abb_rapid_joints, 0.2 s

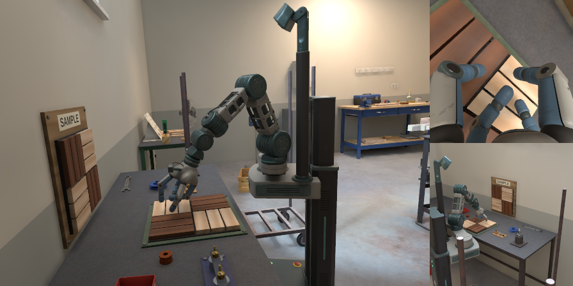R joints -90 49 18 119 11 17 107, 442 417 63, 45 15 -88, 32 -95 0, 80, tips 0 -49 158, 41 0 158, 0 49 158, 13 0 136. Torso joints 543. Base. Camera 98 1352 467, 18 -97 -19, -98 -17 -6
MoveAbsJ [-89.8,48.9,17.6,118.6,10.9,16.7,106.6], vmax, fine, tool0;
g_MoveTo 79.5;
Set_thumb [0.0,-49.1,157.6];
Set_index [41.2,0.0,157.6];
Set_middle [0.0,49.5,158.0];
Set_ring [12.6,0.0,135.9];
Set_torso [542.8];
Set_base [0.0,0.0,0.0];

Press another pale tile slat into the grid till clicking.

MoveAbsJ [-94.6,46.5,16.8,119.4,14.1,18.9,111.8], vmax, fine, tool0;
g_MoveTo 80.0;
Set_thumb [0.0,-49.0,157.4];
Set_index [40.9,0.0,157.5];
Set_middle [0.0,49.7,157.9];
Set_ring [12.7,0.0,135.9];
